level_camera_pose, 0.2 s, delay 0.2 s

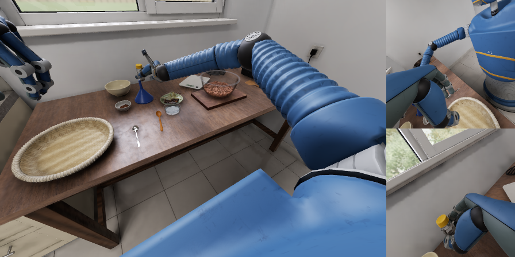R -341 342 915, -86 42 30, 32 -2 95, 34, tips 26 44 198, 42 103 200, 10 105 200, -18 68 90. L -450 162 322, 0 100 0, -97 0 -25, 60, tips 27 -32 198, 42 -117 200, 11 -118 199, -18 -64 106. Camera 444, 0 67 74, 100 0 0
R415586479414542530532498595034t500500500i500500500m500500500r500500500 L387540331500600500403500475060t500500500i500500500m500500500r500500500

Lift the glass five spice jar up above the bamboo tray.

R414573454411542518517495598019t503530491i498486496m500486495 L387541331500600500403500475060
